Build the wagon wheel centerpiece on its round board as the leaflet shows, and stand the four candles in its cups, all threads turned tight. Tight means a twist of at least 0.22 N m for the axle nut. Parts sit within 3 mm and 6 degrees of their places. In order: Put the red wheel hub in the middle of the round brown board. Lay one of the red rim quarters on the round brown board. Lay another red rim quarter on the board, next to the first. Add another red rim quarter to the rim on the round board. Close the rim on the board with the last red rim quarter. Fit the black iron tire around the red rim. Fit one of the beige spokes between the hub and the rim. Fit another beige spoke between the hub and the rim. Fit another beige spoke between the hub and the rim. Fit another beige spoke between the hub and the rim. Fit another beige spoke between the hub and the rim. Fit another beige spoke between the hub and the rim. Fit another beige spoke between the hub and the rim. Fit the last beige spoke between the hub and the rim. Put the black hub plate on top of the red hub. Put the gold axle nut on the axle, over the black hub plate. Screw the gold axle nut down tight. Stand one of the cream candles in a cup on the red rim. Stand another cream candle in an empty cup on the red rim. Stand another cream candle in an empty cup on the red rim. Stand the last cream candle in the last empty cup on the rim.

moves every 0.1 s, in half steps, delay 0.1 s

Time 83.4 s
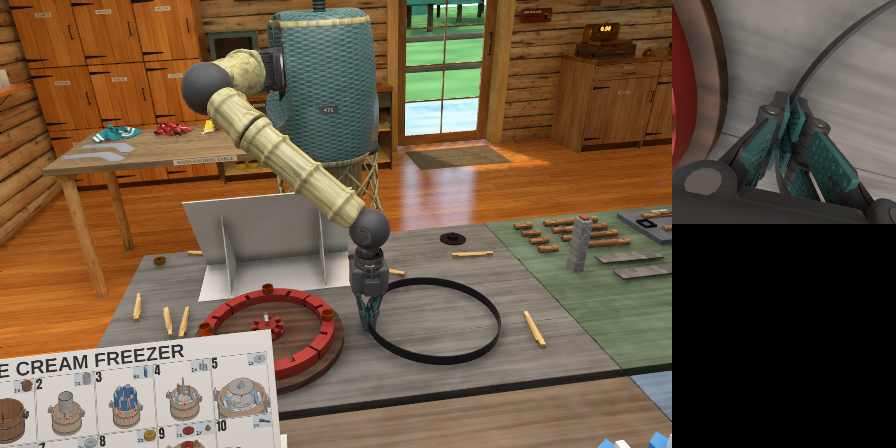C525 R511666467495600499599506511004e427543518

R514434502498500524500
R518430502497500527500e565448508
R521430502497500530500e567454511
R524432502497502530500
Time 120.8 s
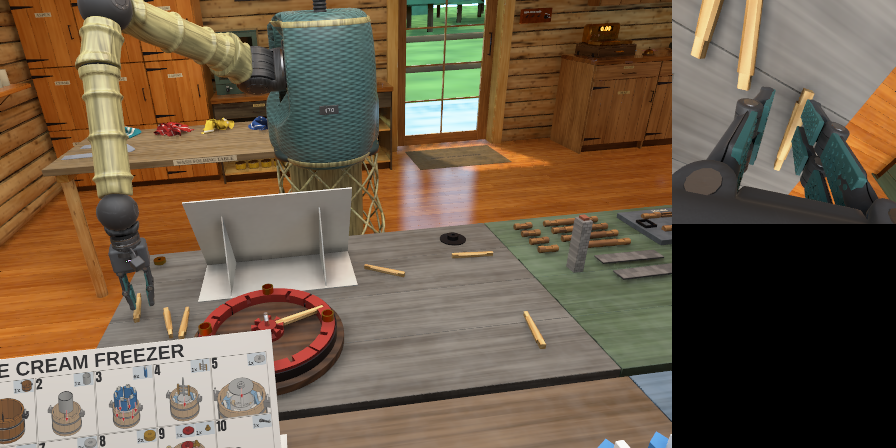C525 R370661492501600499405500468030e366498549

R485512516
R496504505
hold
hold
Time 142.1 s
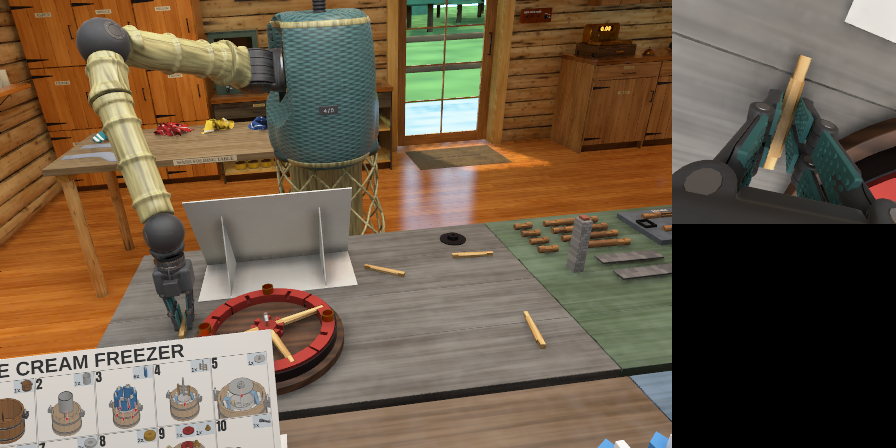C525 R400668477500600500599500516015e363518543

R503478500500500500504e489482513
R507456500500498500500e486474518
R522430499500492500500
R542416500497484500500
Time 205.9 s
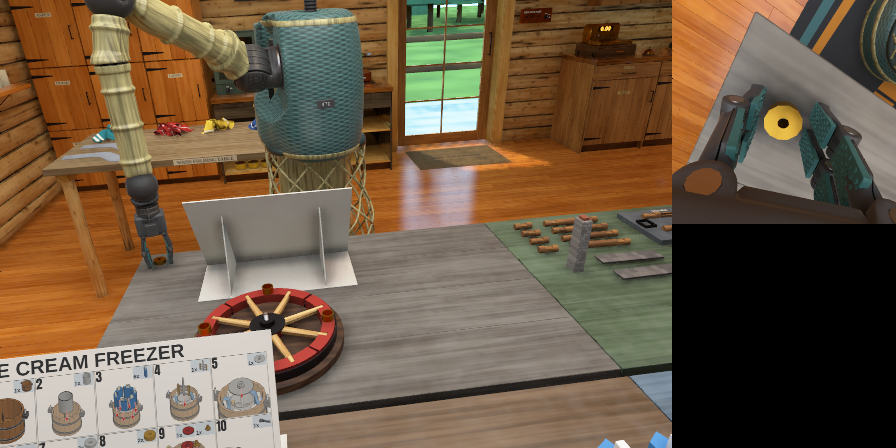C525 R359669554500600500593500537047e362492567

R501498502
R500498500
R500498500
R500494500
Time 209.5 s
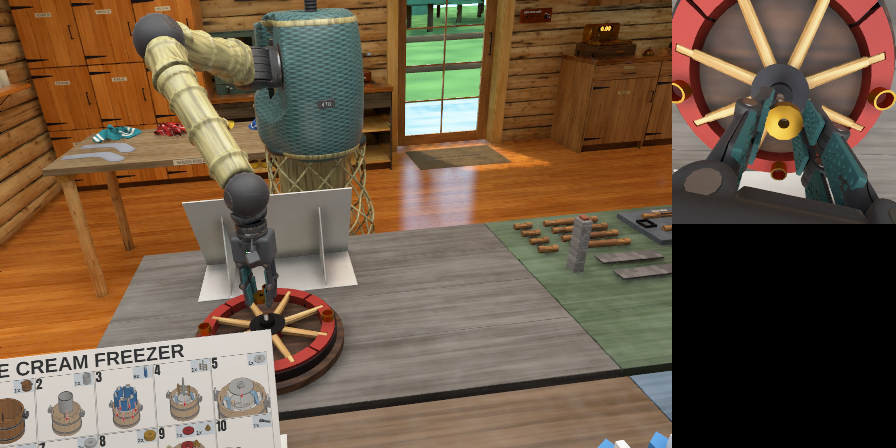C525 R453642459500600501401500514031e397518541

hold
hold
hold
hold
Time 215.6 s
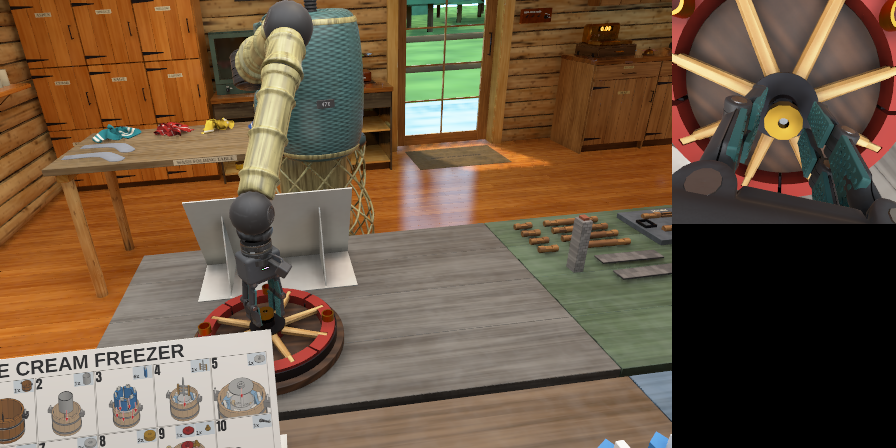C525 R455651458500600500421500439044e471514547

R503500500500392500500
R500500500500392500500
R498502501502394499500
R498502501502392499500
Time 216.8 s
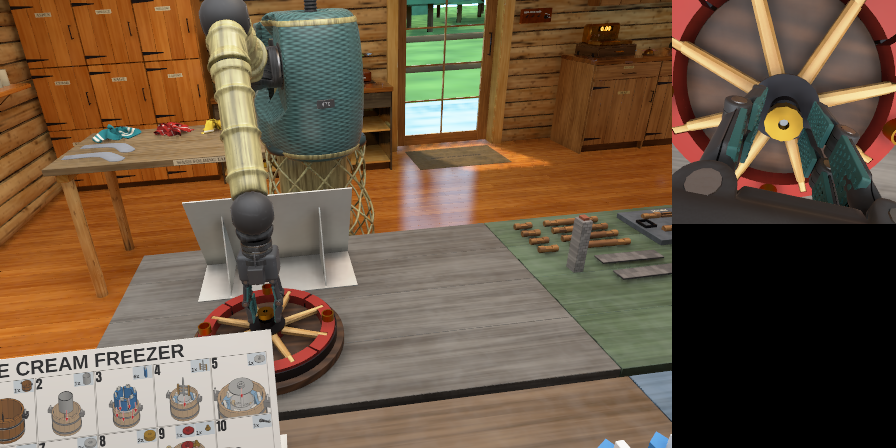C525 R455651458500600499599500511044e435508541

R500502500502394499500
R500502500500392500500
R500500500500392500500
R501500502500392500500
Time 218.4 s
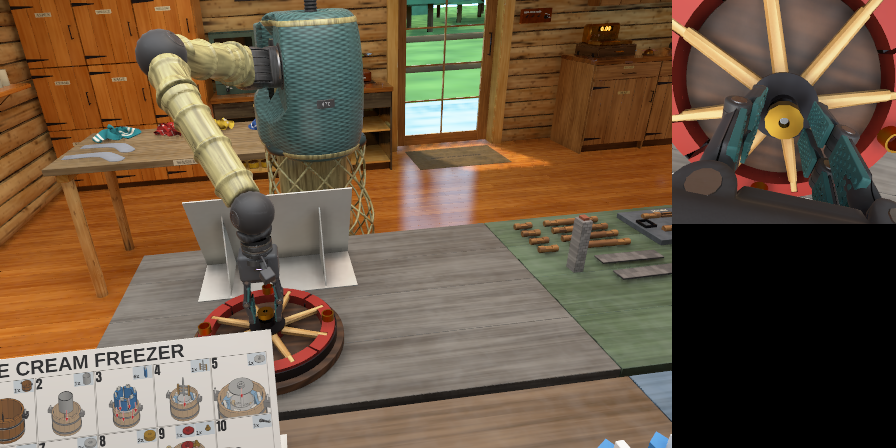C525 R454651458499600499401499490044e397526539

R503500500500500500500
hold
R498502501500500500476
R500502500500504500500
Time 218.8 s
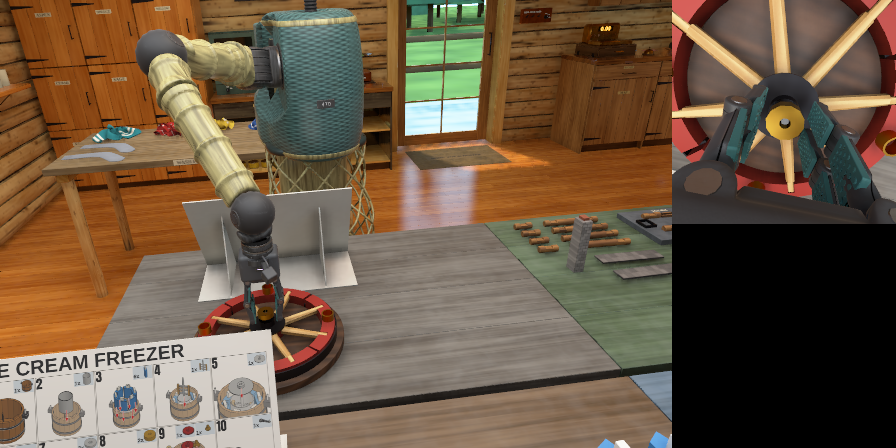C525 R454651458499600499401499486044e397526539

R501500502500508500500
R501500502500508500500
R501500502500514500500
R501500502500548500500
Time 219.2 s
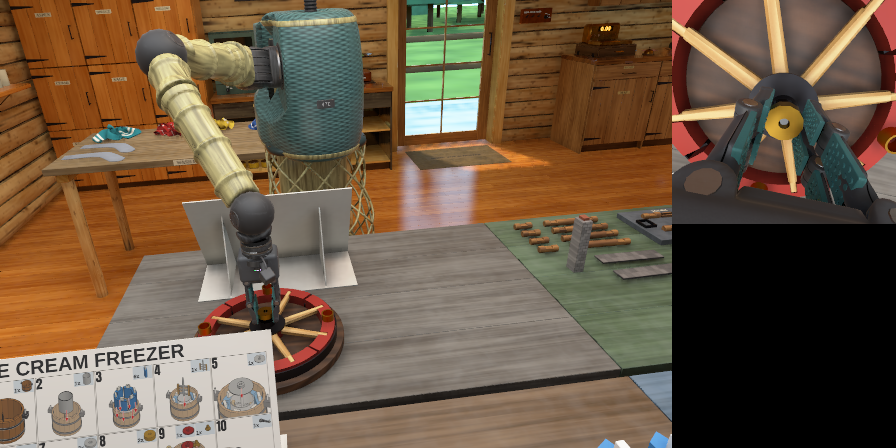C525 R454651458500600500400500490031e397526539

R501500502500584500500
R501500502500600500500
R501500502500602500500
R501500502500600500500
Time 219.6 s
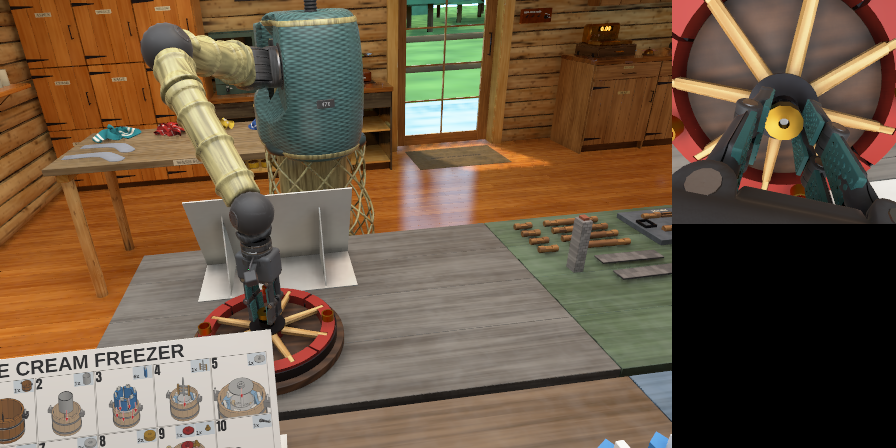C525 R454651458500600500410500543031e402522539

R501500502500602500500
R501500502500602500500e533476501
R501500502500602500500
R501500502500602500500
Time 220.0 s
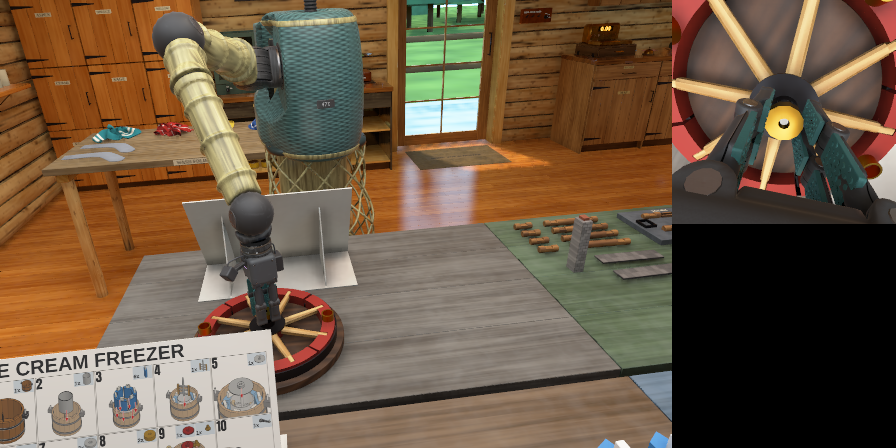C525 R454651458500600500466501594031e410517539

R501502502501602502500
R501502502501602502500
R501502502501602502500
R501502502501602502500
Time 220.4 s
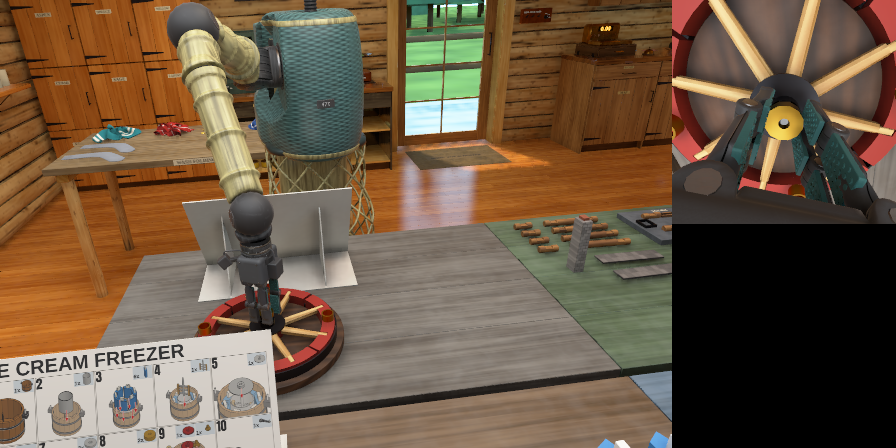C525 R454651458501600499541500591031e419512539

R501502502501602502500e546484506
R501502502501602502500
R501502502500602500500
R501502502500602500500
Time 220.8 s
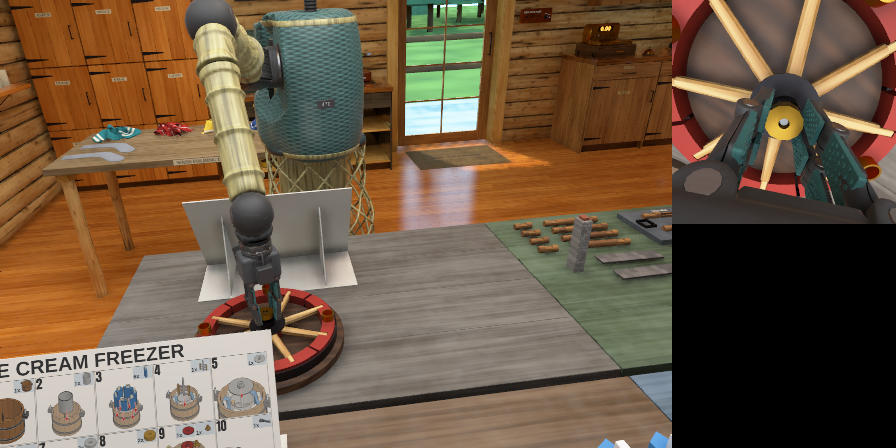C525 R455651458500600499594500535031e430509540

R501502502501602502500
R501500502500602500500
R501500502500600500500
R501500502500600500500
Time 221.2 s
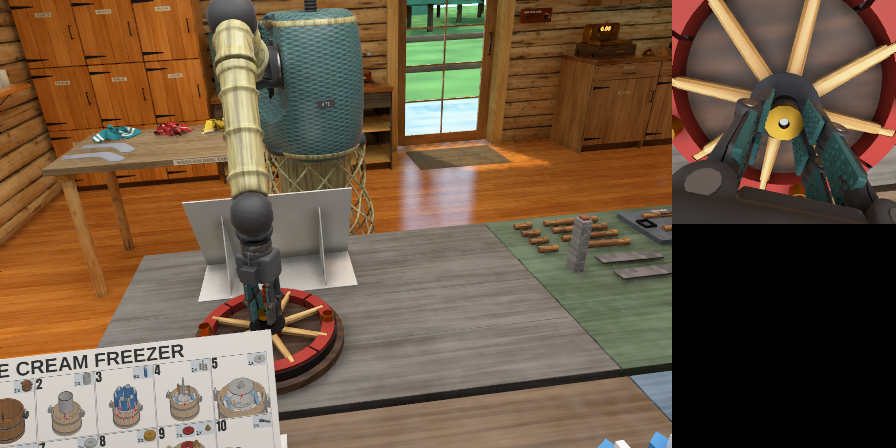C525 R455651458500600499595500468031e442508542

R501500502500602500500
R501500502500602500500
R501500502500600500500
R501500502500602500500
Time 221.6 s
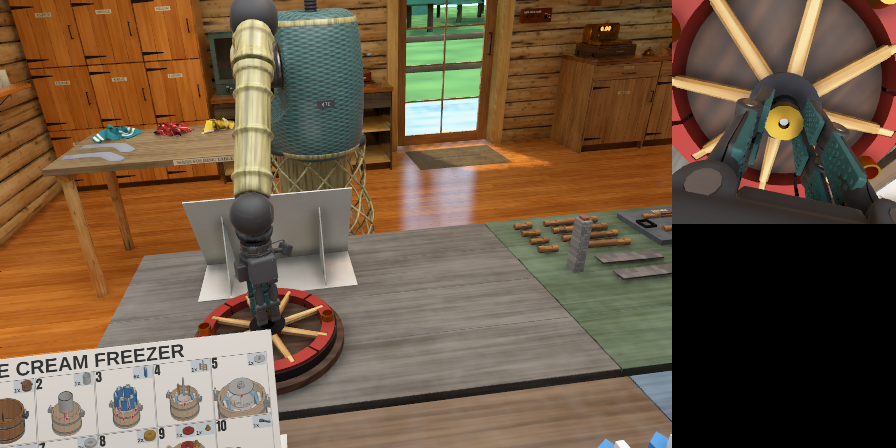C525 R455651458500600499537499407031e454509543

R501500502500602500500
R501500502500602500500
R501500502500604500500
R501500502500602500500
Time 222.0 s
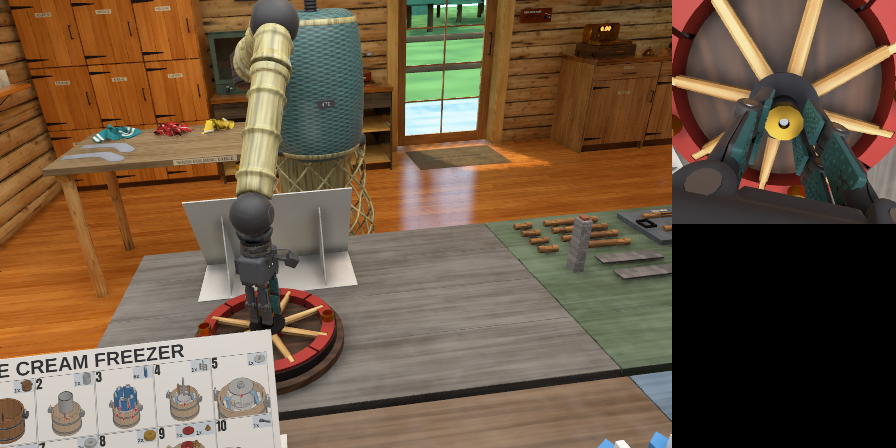C525 R455651458500600499460500408031e466512546

R501500502500602500500
R501500502500600500500
R501500502500594500500
R501500502500558500500
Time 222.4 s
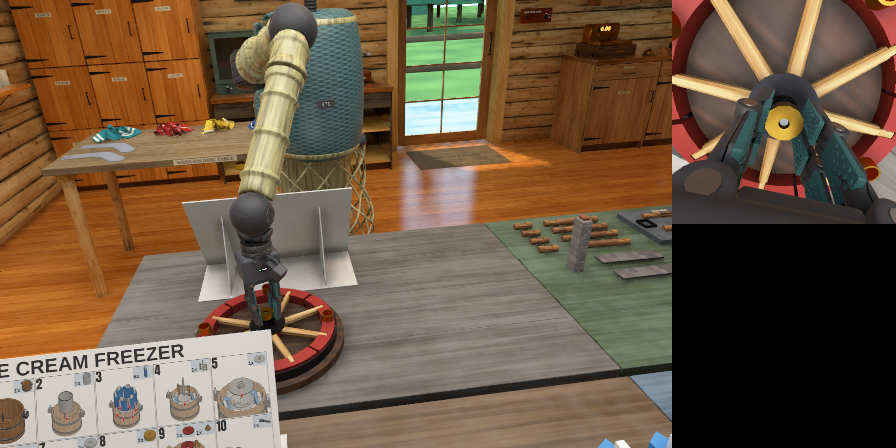C525 R455651458500600499411500454031e476516548

R501500502500520500500
hold
hold
R501498502500496500513
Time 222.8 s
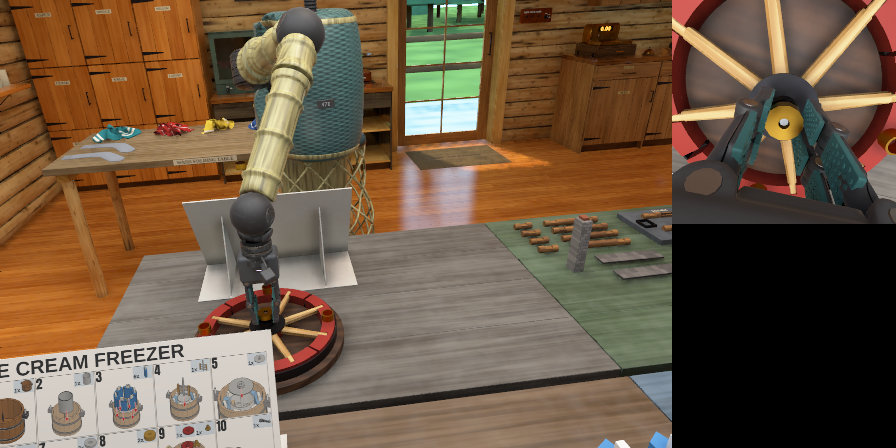C525 R455651458500600499401500488031e479518549

R501498502500492500500
R498500501500490500500
R498504501500482500500
R500504500500446500500
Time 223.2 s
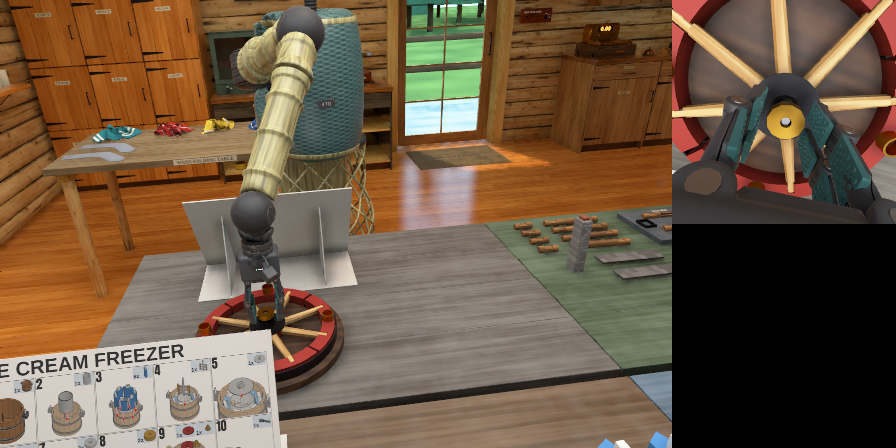C525 R455651459500600499401500485044e479518549

R500504500500410500500
R498502501500394500500
R498500501500392500500
R500500500500390500500
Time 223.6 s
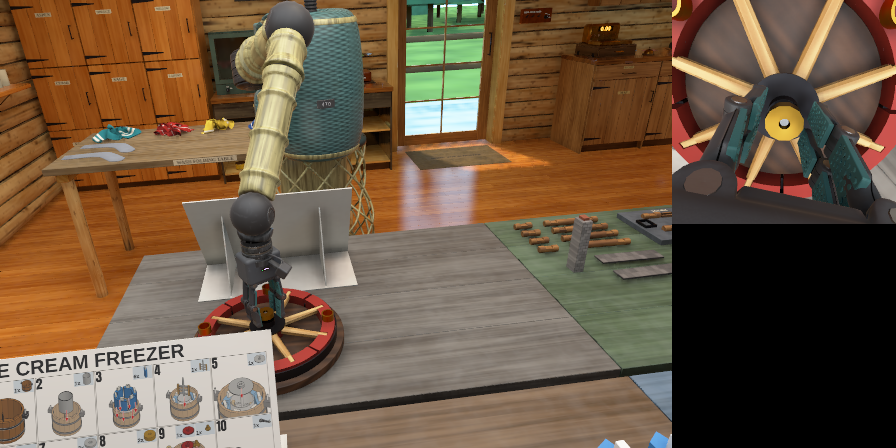C525 R455651458500600499420500440044e471514547

R503500500500392500500
R501502502500394500500
R498502501500392500500
R500502500500392500500
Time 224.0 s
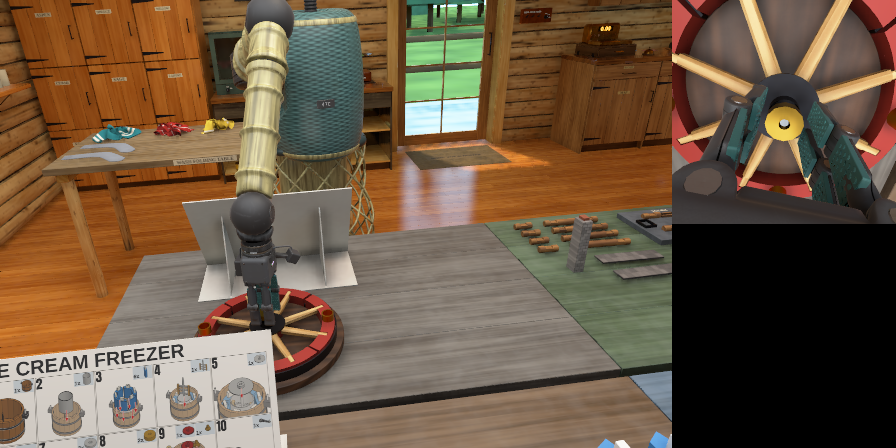C525 R455651459500600499500499400044e460510545

R502500499500394500500
R500500500500392500500
R501500502500392500500
R501502502500394500500
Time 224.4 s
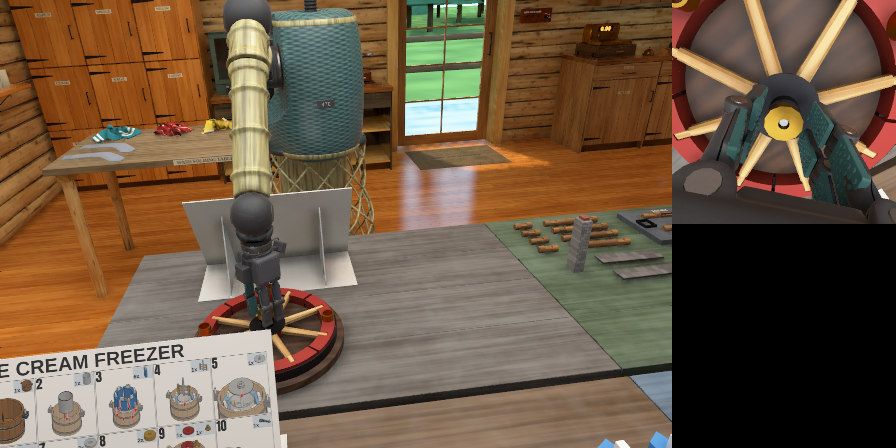C525 R455651458500600499574499433044e448508542

R500502500500394500500
R500502500500392500500
R501502502500392500500e438506493
R501502502500394500500
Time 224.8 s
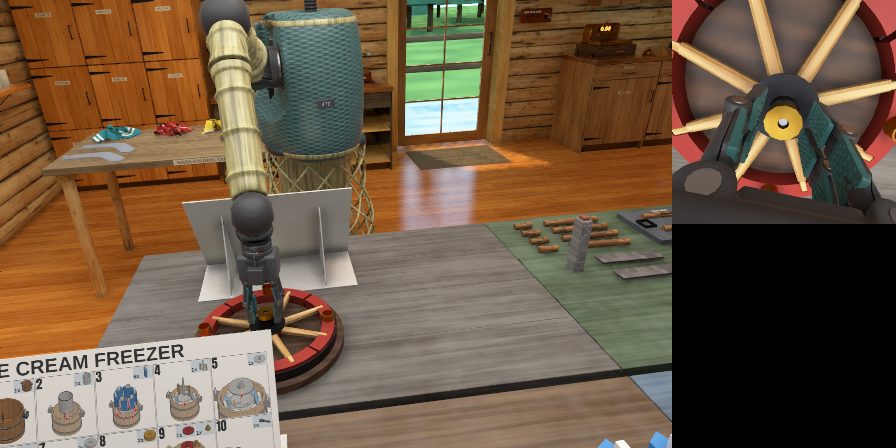C525 R455651458500600499600500509044e436508541

R500502500500392500500
R500502500500392500500
R500502500500394500500
R501500502500394500500
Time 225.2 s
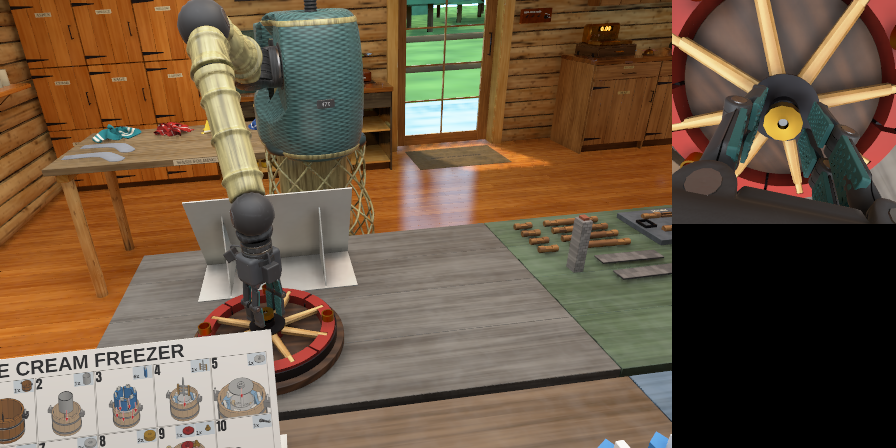C525 R455651458500600499561500580044e423511540

R501502502500394500500
R501502502500390500500
R500502500500392500500
R500500500499392498500e447526499
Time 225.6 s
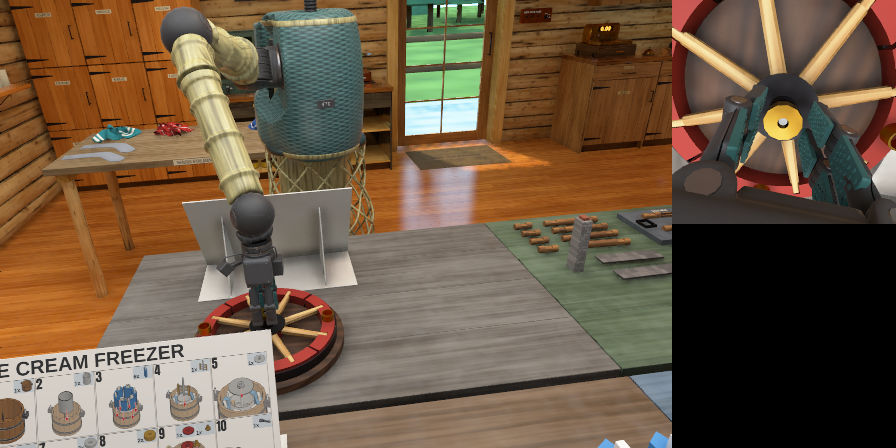C525 R455651458500600500483500599044e413515539

R501502502500392500500
R500502500500392500500
R500502500500392500500
R501502502500394500500
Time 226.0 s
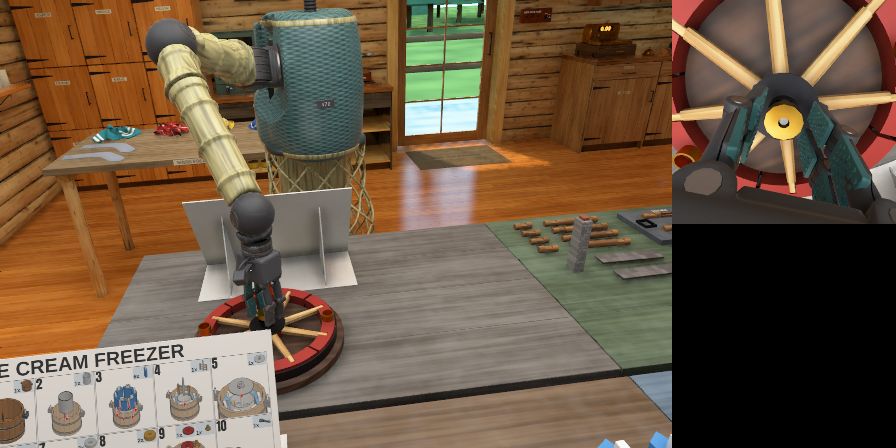C525 R454651458500600499416500554044e403521539

R501502502500400500500
R500500500499436498500e474516502
hold
hold
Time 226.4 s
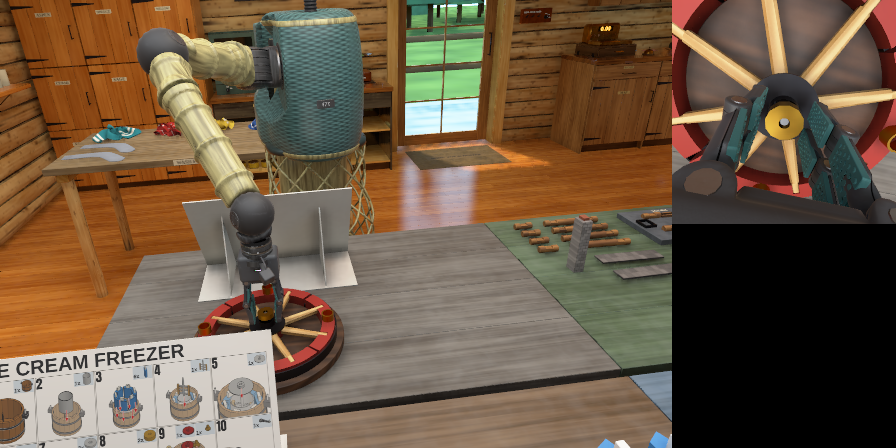C525 R454651458500600499401500489044e397525539

hold
R501502502500504500476
R500500500500506500500
R500500500500506500500
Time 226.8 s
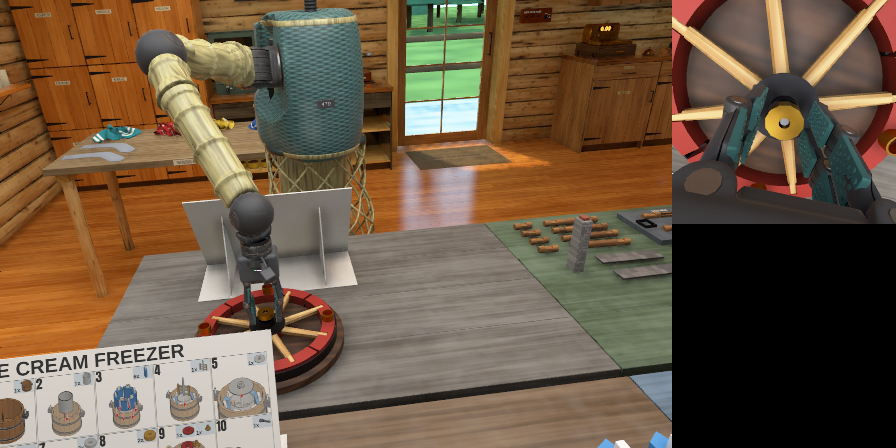C525 R454651458500600499401500489044e397526539

R500502500500514500500
R500502500500548500500
R501502502500584500500
R501502502500600500500
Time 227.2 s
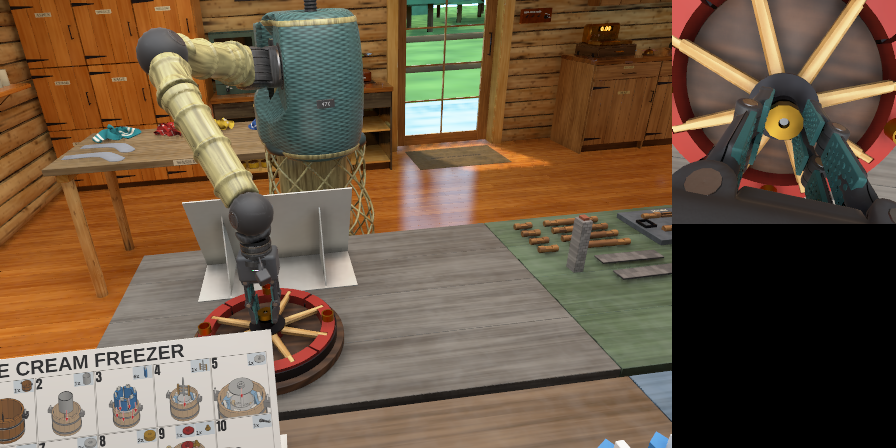C525 R454651458500600499400500507031e398524539

R501502502501602502500e530476501
R501502502501602502500
R501502502500602500500
R501502502500602500500
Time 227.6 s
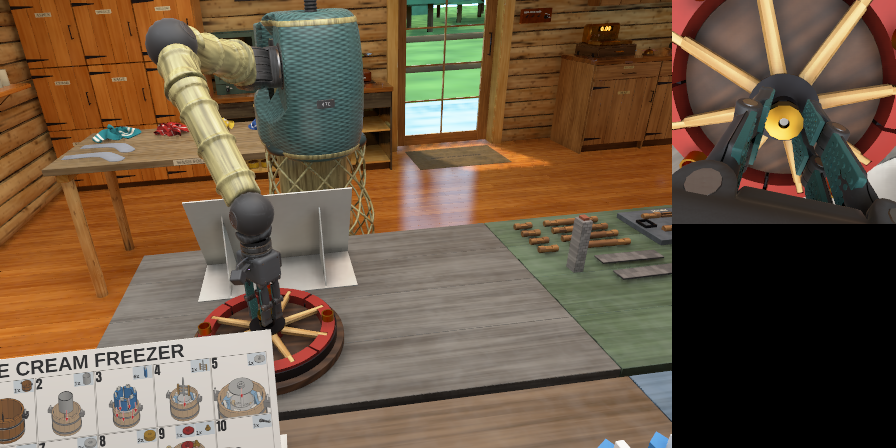C525 R454651458500600499433501575031e405519539

R501502502501602502500
R501502502501602502500
R501502502500602500500
R501502502500602500500e541480502
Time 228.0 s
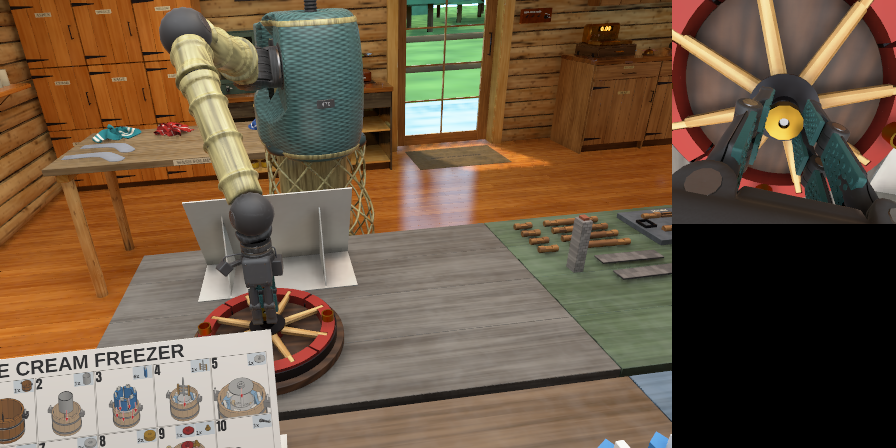C525 R454651458500600499505501600031e415514539

R501502502501602502500
R500502503501602502500
R501502502500602500500
R501502502501602502500
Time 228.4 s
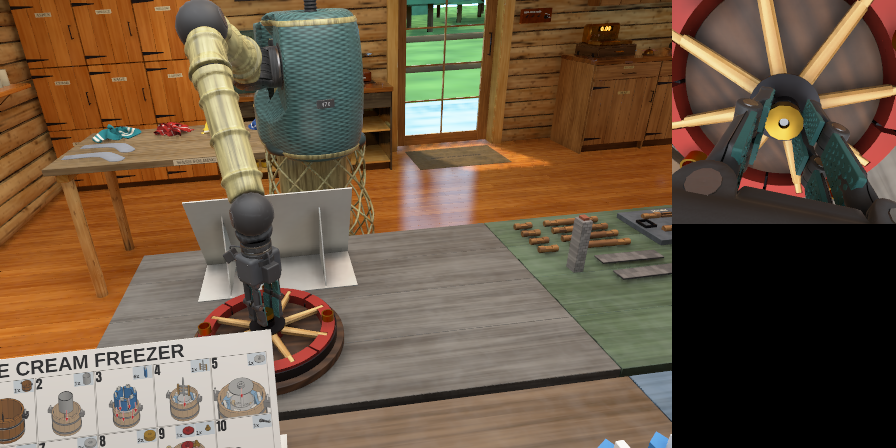C525 R455651458500600499574500567031e425510540

R501502502501602502500
R501502502500602500500
R500502503500600500500
R500502503500602500500
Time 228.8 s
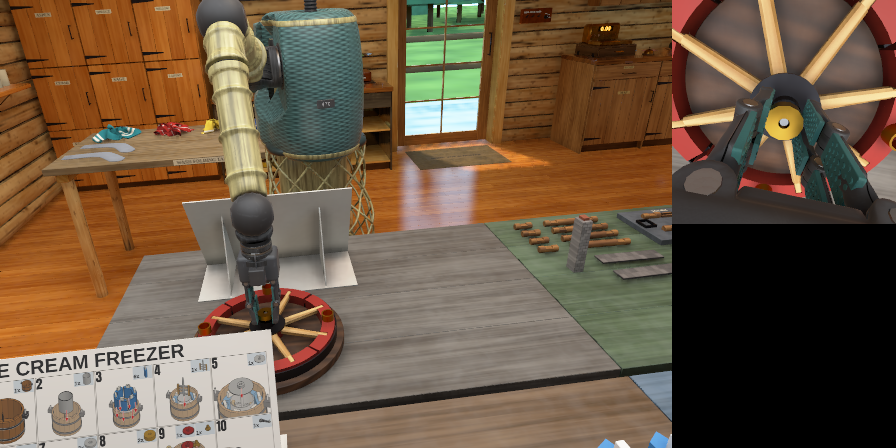C525 R455651458500600499600500496031e437508541

R501502502500604500500
R501502502500604500500e547500508
R501502502500600500500
R500502503500602500500
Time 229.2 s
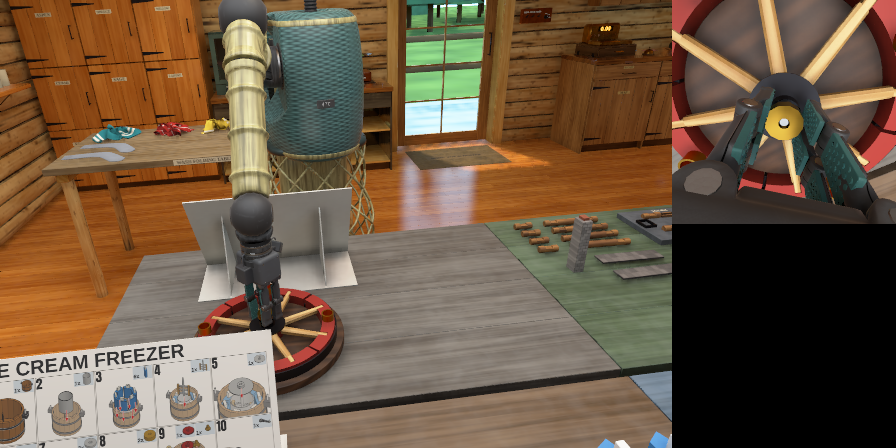C525 R455651458500600499568499427031e448508542

R501502502500602500500
R501502502500602500500
R501502502500602500500
R501502502501602502500
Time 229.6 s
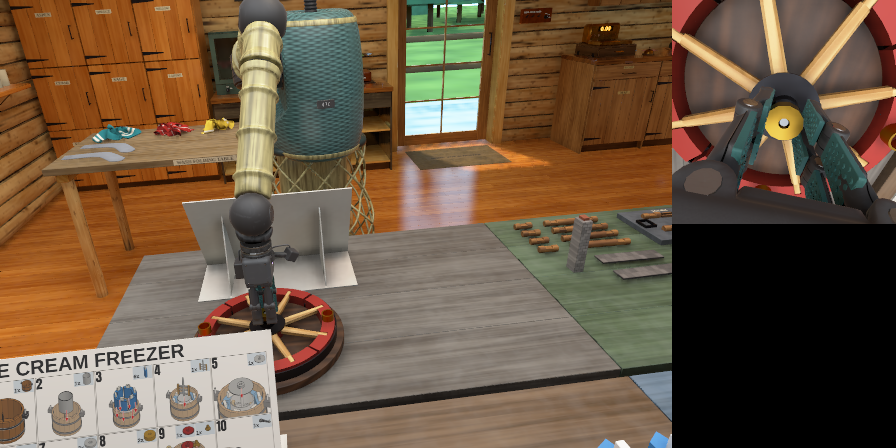C525 R455651458500600499507499400031e459510544

R501500502501600502500
R501500502500600500500
R501500502500602500500
R500500500500602500500
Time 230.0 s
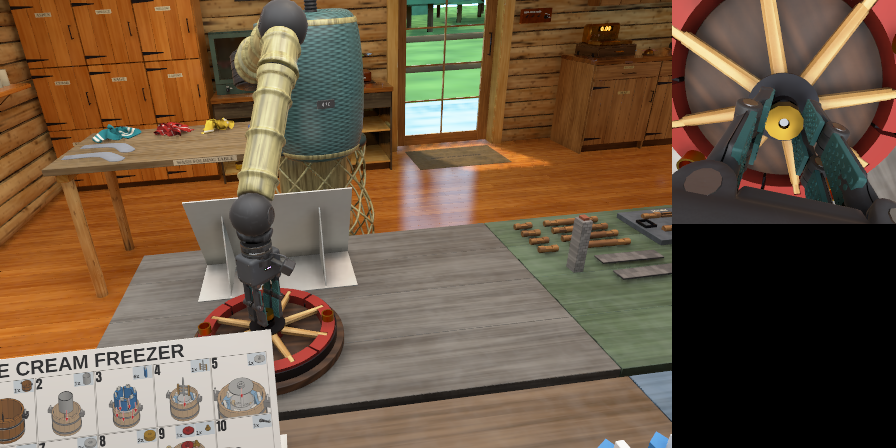C525 R455651458500600499428500431031e470514547

R500500500500596500500
R500500500500558500500
R500500500500520500500
hold
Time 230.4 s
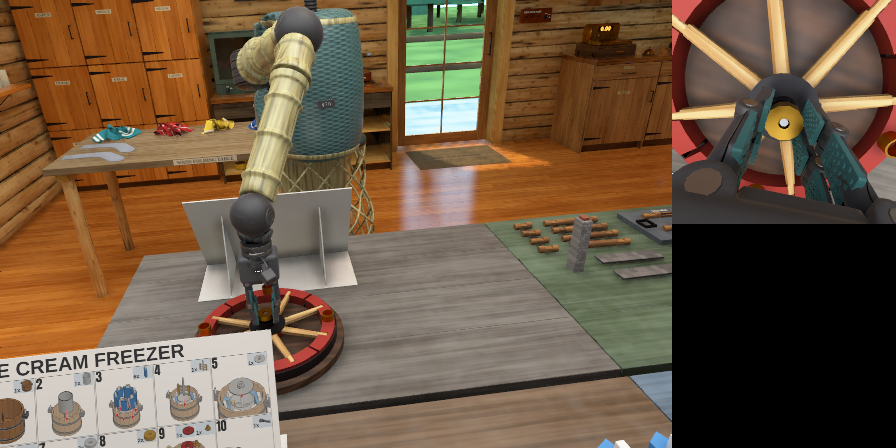C525 R455652458500600499401500488031e478518549

hold
R501498502500496500513
R501498502500492500500
R501500502500490500500
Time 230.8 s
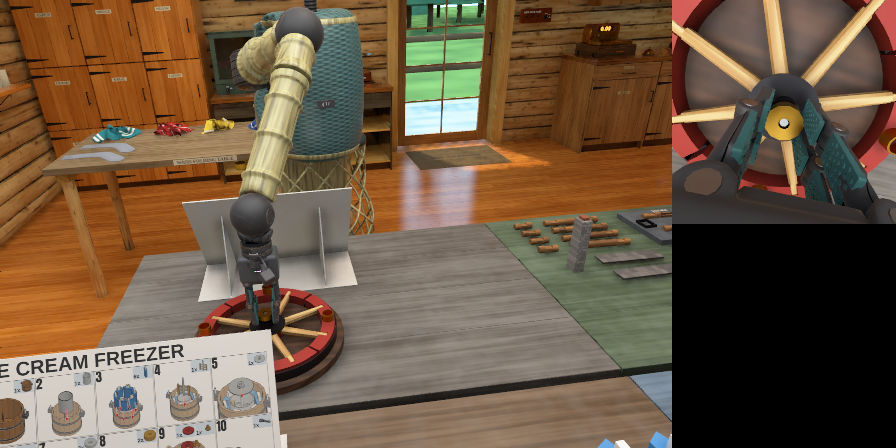C525 R455652458500600499401500489033e478518549

R500504503500482500500
R500506500500446500500
R500504500500410500500
R500500500500394500500
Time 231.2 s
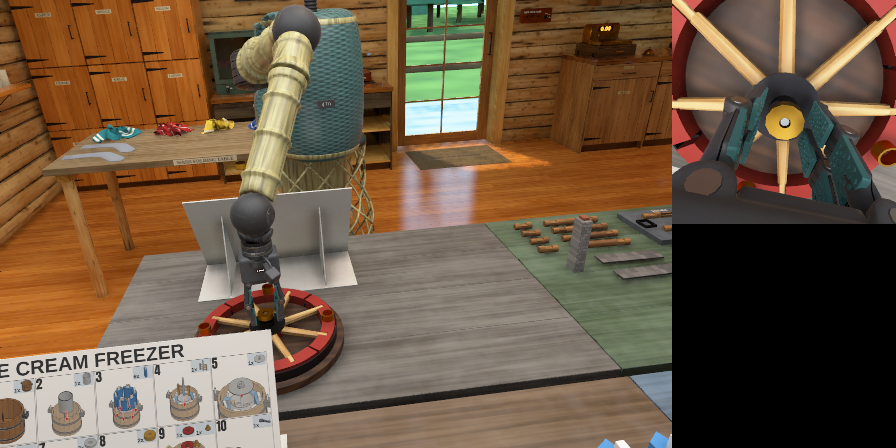C525 R455651459500600499403500475044e476517548

R500500500500392500500
R501502502500392500500
R501502502500392500500
R500500500500392500500
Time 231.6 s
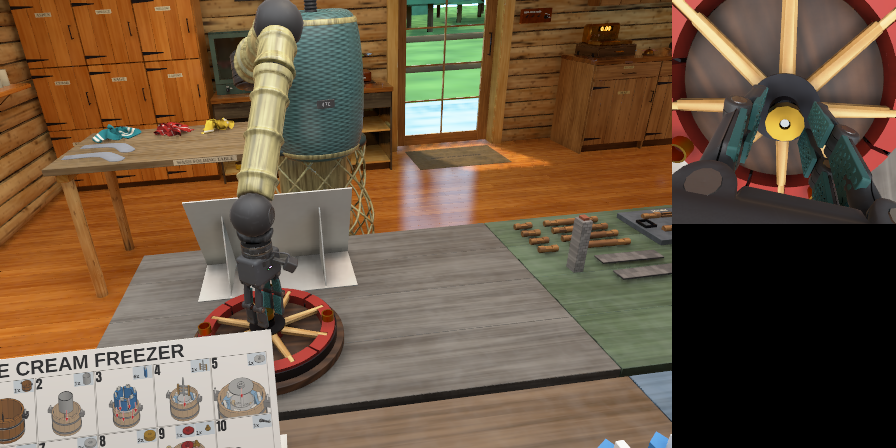C525 R455652459500600499459500409044e465512545

R498500501500392500500
R500502500500392500500
R500502500500392500500
R500500500500392500500
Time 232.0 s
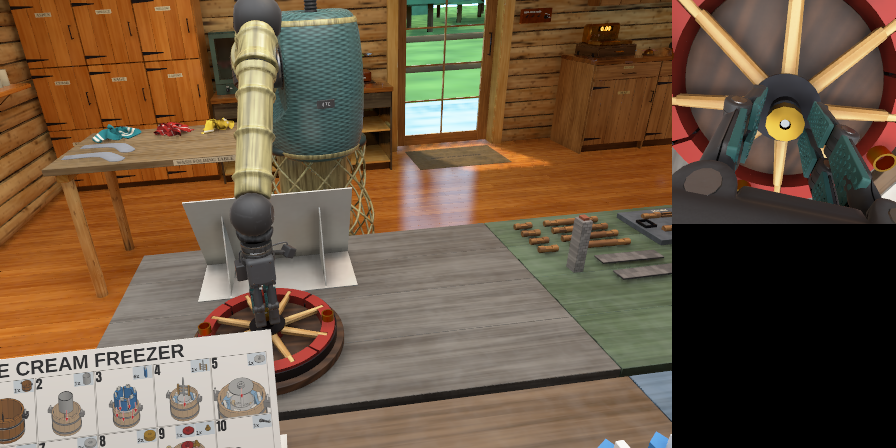C525 R455652459500600499530499405044e453509543

R501500502500392500500
R501502502500392500500
R500502500500392500500
R500502500500392500500
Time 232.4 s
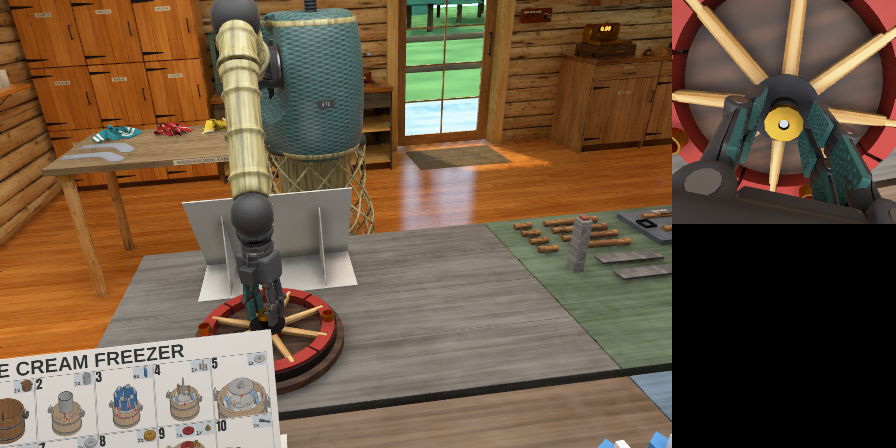C525 R455651458500600499590500457044e441508541

R501502502500392500500
R501502502500392500500
R500502500500392500500
R500502500500392500500
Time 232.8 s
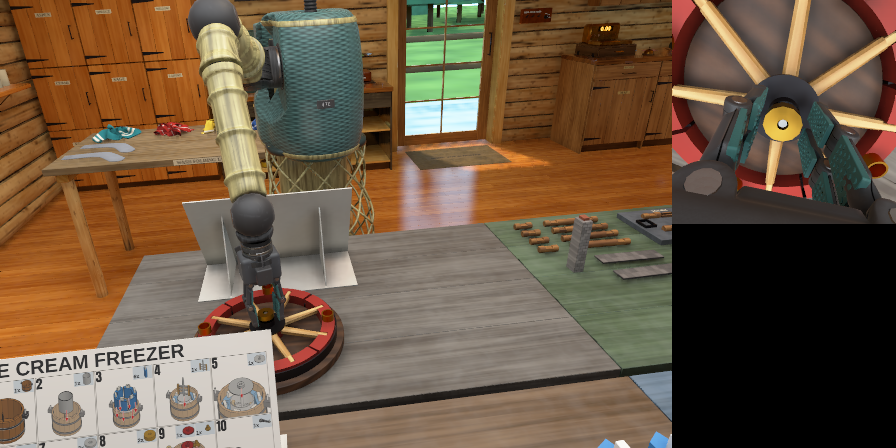C525 R455652458500600499588500547044e429510540

R500500500500392500500
R500500500500394500500
R501502502500392500500
R501502502500392500500e442524498
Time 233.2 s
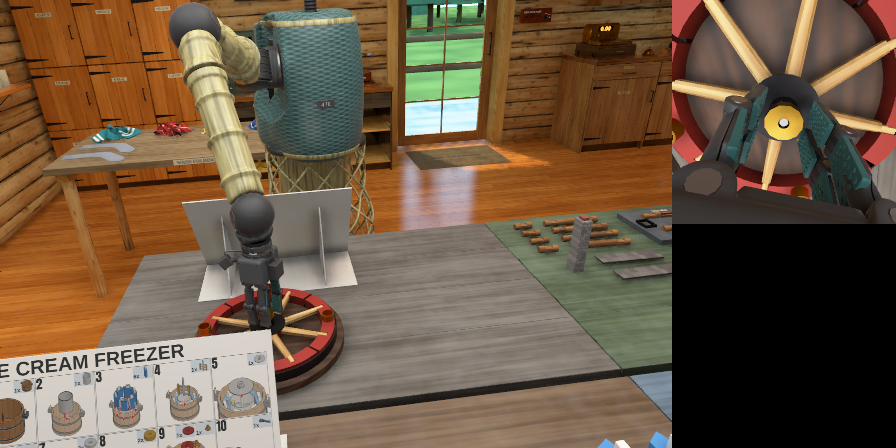C525 R454651458500600499535501594044e418513539

R500502500500394500500
R500502500500392497500
R501504502502392499500
R502500499500392500500
